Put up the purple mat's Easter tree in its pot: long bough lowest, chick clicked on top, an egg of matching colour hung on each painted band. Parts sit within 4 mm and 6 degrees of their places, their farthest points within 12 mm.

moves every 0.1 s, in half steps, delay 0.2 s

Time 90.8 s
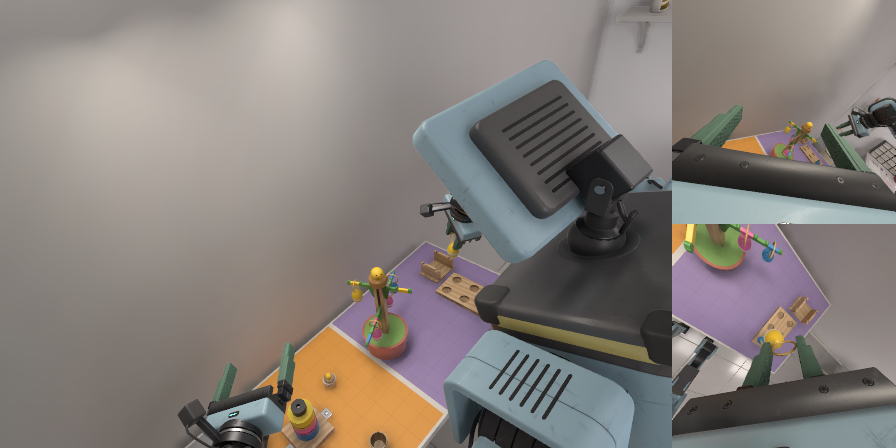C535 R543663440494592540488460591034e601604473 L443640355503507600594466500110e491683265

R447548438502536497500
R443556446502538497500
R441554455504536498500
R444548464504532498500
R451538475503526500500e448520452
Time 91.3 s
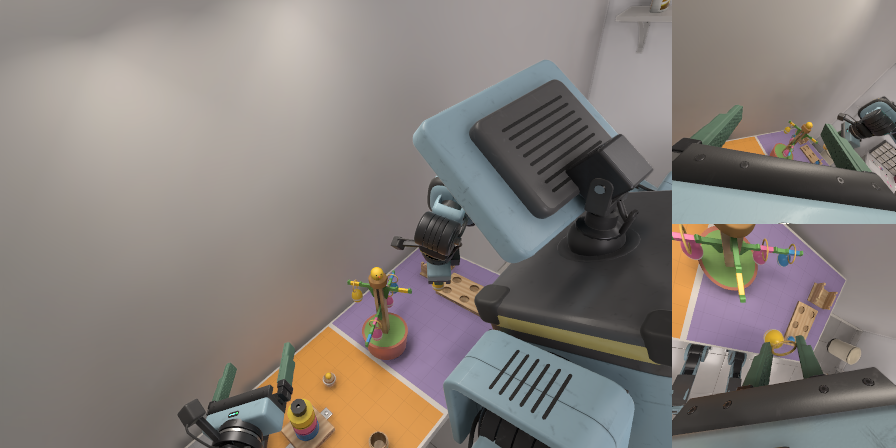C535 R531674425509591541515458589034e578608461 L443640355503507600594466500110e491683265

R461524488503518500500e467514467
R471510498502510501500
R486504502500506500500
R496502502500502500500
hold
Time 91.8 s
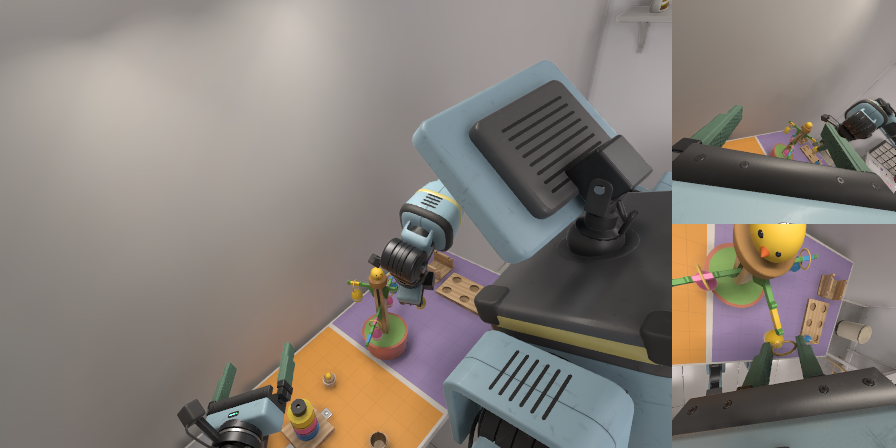C535 R520681421518589541531455584034e565614450 L443640355503507600594466500110e491683265

hold
R486500505
R473500512500500503500
R467502513
R469502511
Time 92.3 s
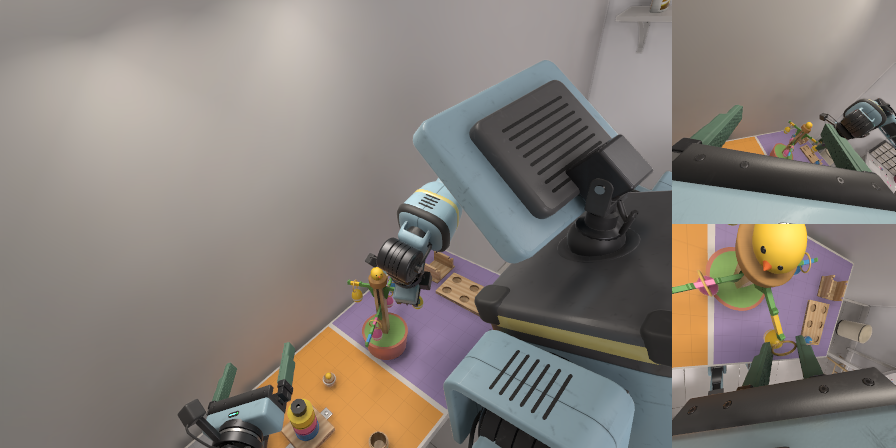C535 R518682421518589541532455584034e564614449 L443640355503507600594466500110e491683265

R475508509
R485512506
R492512504
R496510502500500500511
hold
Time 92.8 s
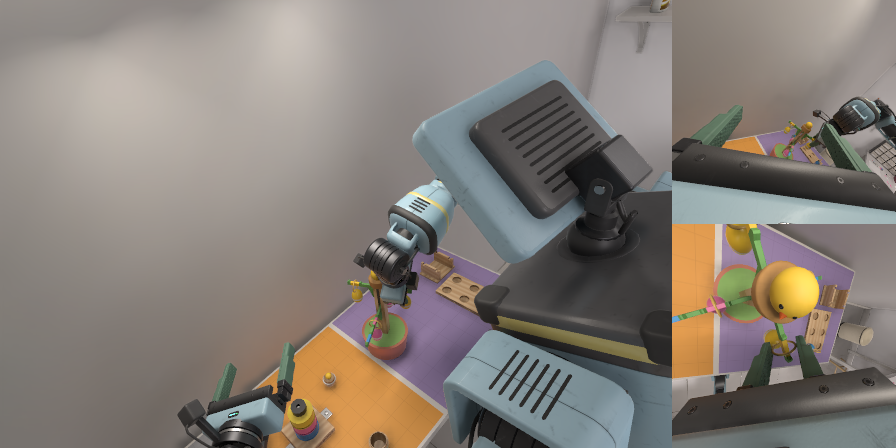C535 R512683424517590541532455584034e562616447 L443640355503507600594466500110e491683265

hold
hold
hold
hold
hold
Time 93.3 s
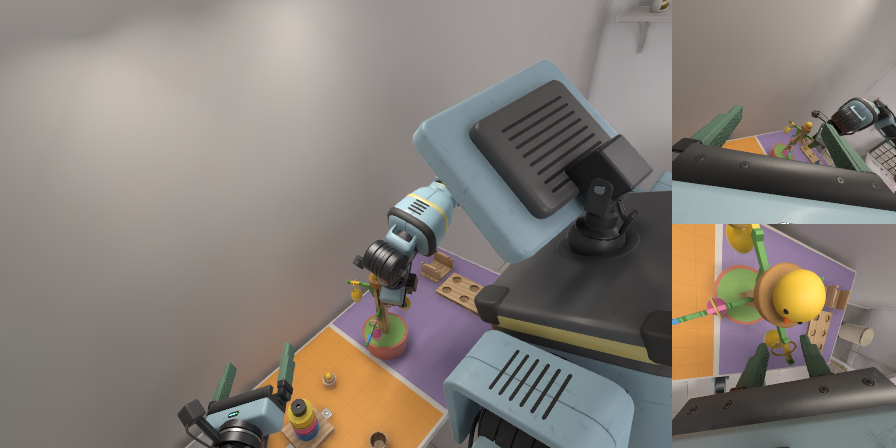C535 R511684424517590541532455584045e562617446 L443640355503507600594466500110e491683265

hold
hold
R496484492
R493466487500498500500
R490456487502486501500
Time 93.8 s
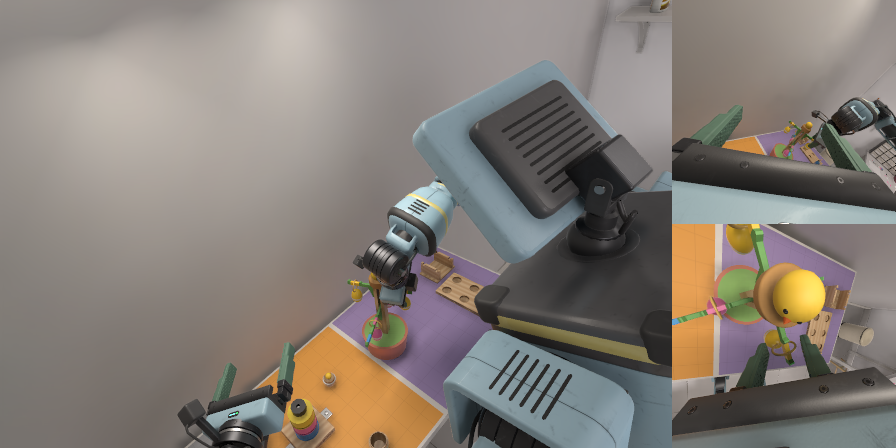C535 R511684424518590541532455584045e562617446 L443640355503507600594466500110e491683265

R491456498502474504500
R494462518502466507500
R496470538502464507500
R500478546502462504500
R503484548502462504500
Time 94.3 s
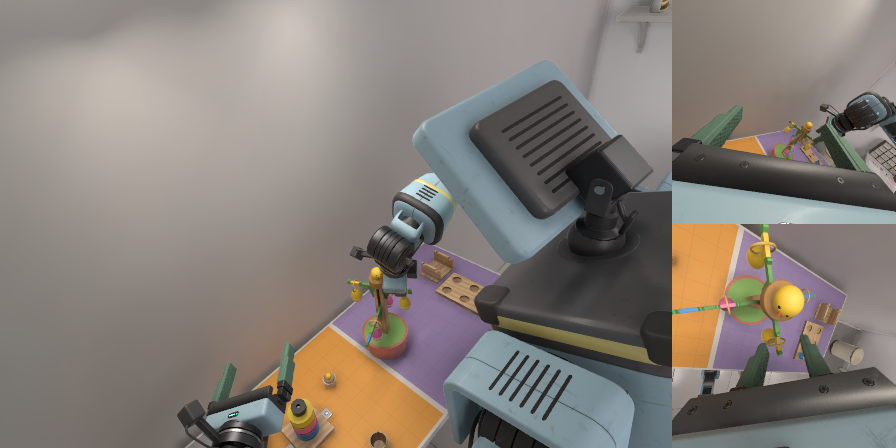C535 R509673424506589545516455588045e564611447 L443640354503507600594466500110e491683265

R512490547504462505500
R520494546504462505500
R526498545502460504500
R527500544502462504500
R529502540503462502500
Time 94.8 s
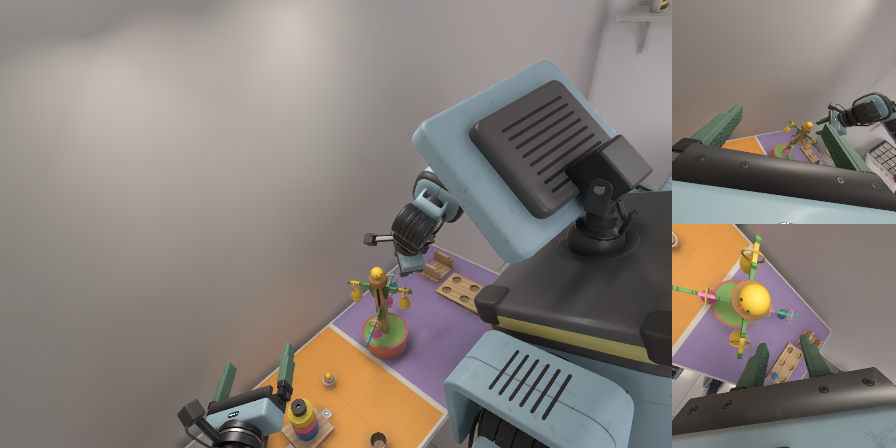C535 R512670437485588546487452587045e576607459 L443640355503507600594466500110e491684265

R532504537503462502500e573496544
R536506535503462502500
R536506535503462502500
R537508534503462502500
R538510532503462502500
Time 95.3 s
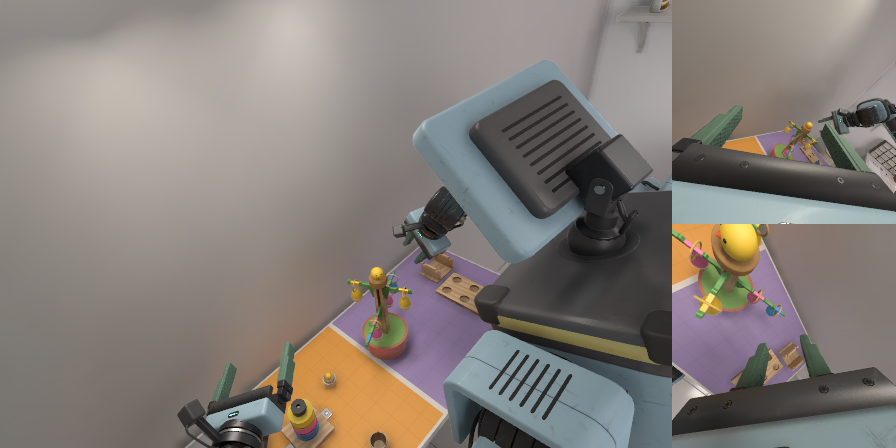C535 R521671447467586540458449575045e595607472 L443640355503507600594466500110e491683265

R542512530503462502500
R544516529504462501500
R544520524504462501500
R545522520504462501500e587522512
R546526516504462501500e586522506
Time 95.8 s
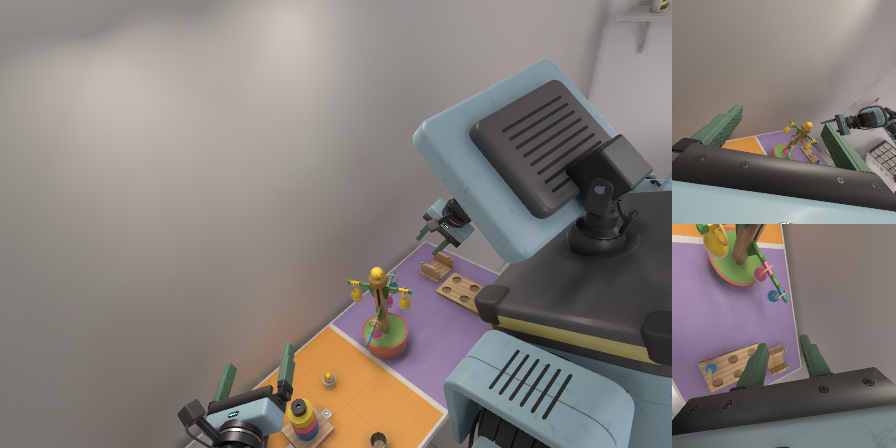C535 R533675456452583527434445551045e623614481 L443640355503507600594466500110e491683265

R547528511504460501500
R548534507504460501500
R546534503506462499500
R547538501506462499500
R546540496506462499500
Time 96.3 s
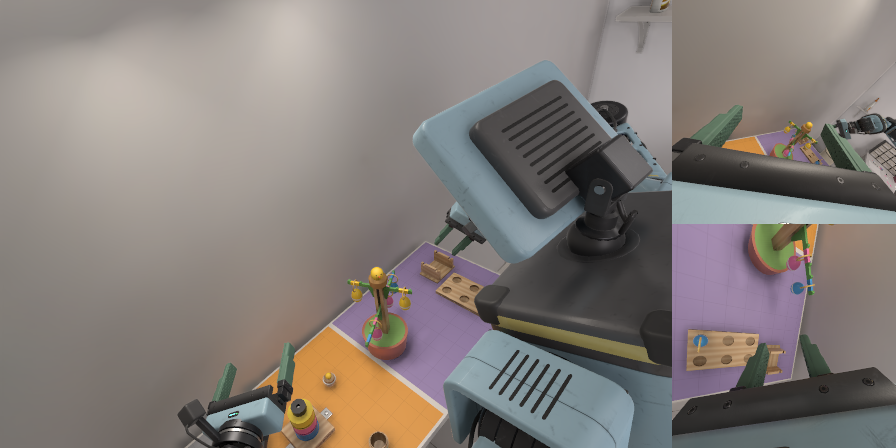C535 R544682459445582514422443525045e642619482 L443640355503507600594466500110e491684265

R546542493506462499500
R546544490506462499500
R545546487506462499500
R547546486507460498500
R544546486507460498500
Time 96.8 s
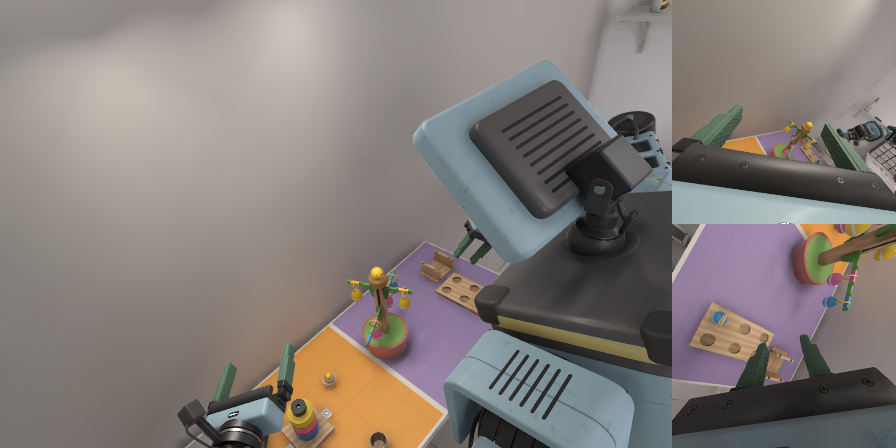C535 R557693457443582498418443493045e658627478 L443640355503507600594466500110e491684265

R544550486506462499500e535526484
R542554485506462499500e531528486
R539554485507462498500e520524490
R531550486508466499500e506520495
R520544488506472499500e500516500
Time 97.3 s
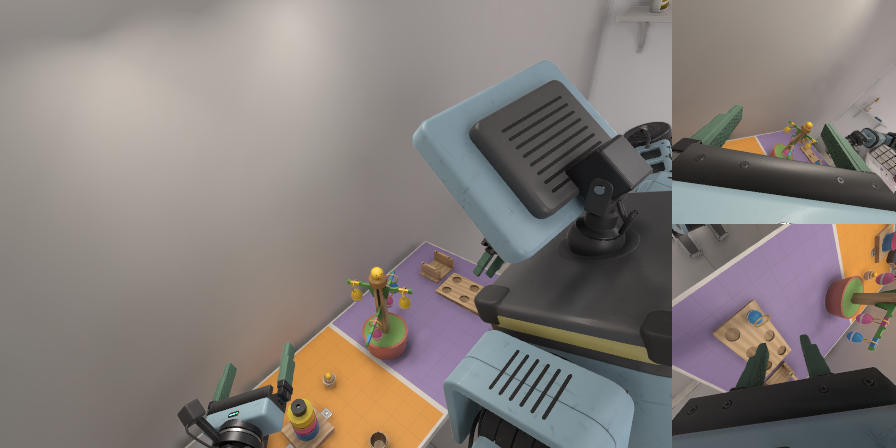C535 R568707453447583483426445462045e668634474 L443640355503507600594466500110e491683265

R510534490504480498500
R501522493503486500500
R498512496
R498504499500498500500
hold
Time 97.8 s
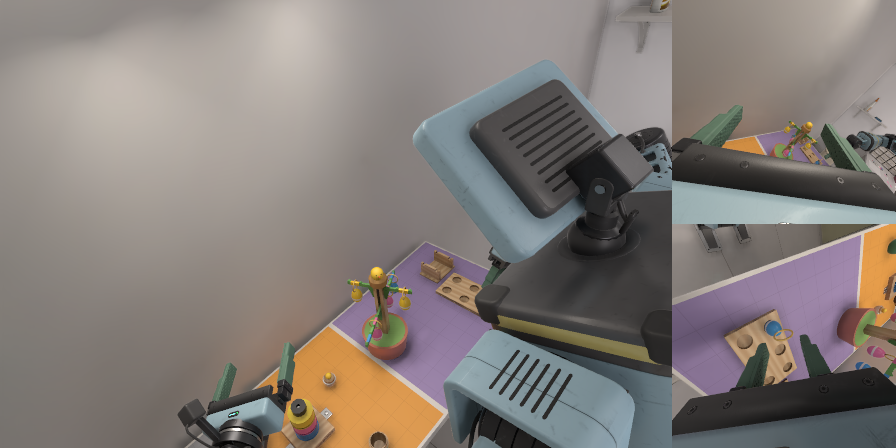C535 R572716451452584477435448445045e668637474 L443640355503507600594466500110e491683265

hold
R492512497
R485526493
R482534491
R483532492
R488524493
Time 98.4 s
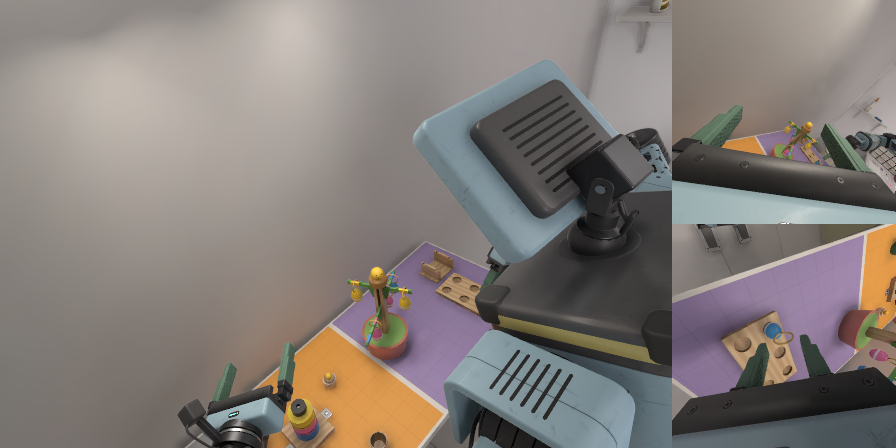C535 R570719450452585476435448445045e665639476 L443640355503507600594466500110e491683265

R491516495
hold
R497502500
hold
R500500500500500500487
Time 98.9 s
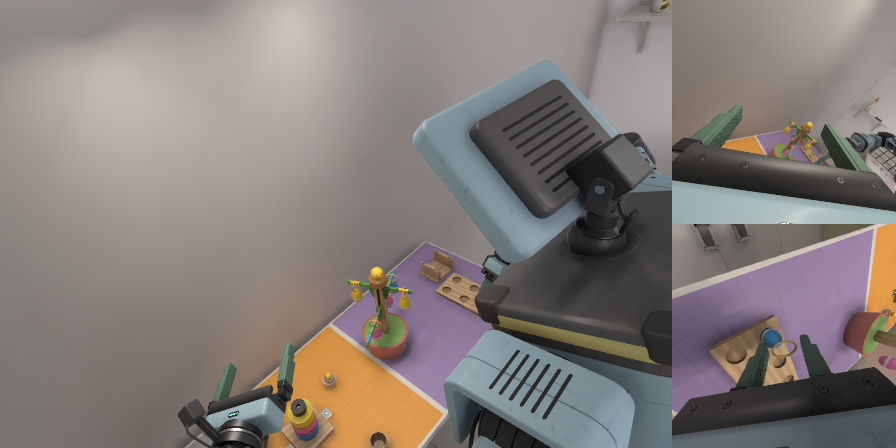C535 R567725448452585476435448445045e659641478 L443640355503507600594466500110e491683265

hold
hold
hold
R500492500
R500476500
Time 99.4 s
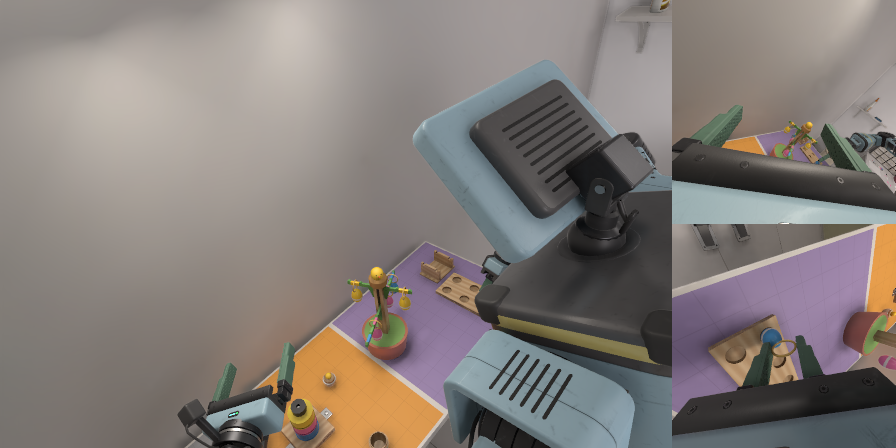C535 R567725448452584476435448445033e659641478 L443640355503507600594466500110e491683265

R490460497500502500500
R472448494502506501500
R447444484500512503500e461484515
R420448476499516502500
R405454467499520502500
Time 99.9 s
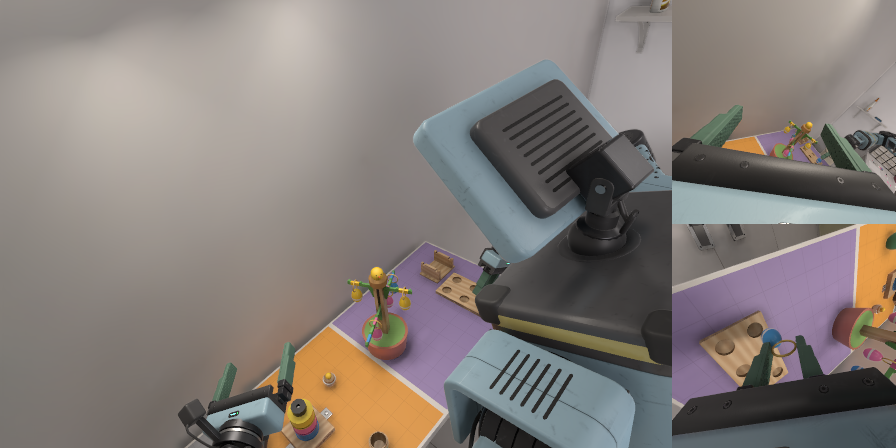C535 R563715447451584478434447447033e659639478 L443640355503507600594466500110e491683265

R403460458500522503500
R411466449499522504500
R417470438499524504500e381510504
R420472430500526503500e374514496
R424474426499528502500e371520484
